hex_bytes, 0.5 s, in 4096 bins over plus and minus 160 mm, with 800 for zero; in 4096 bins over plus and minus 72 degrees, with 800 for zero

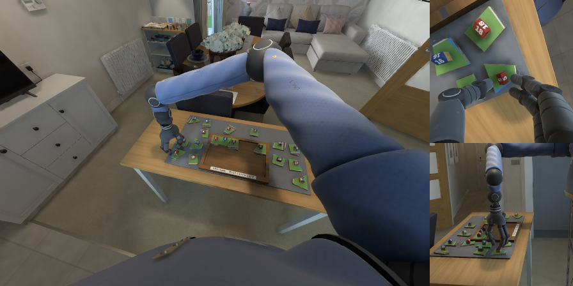R -243 690 527, 0 100 -1, -68 0 -74, 33, tips 0 -28 176, 15 27 178, -15 27 178. Base. Camera 760, 0 77 63, 100 0 0

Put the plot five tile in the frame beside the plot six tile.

7F480290E800800800C83800800800800800800800800800800800800
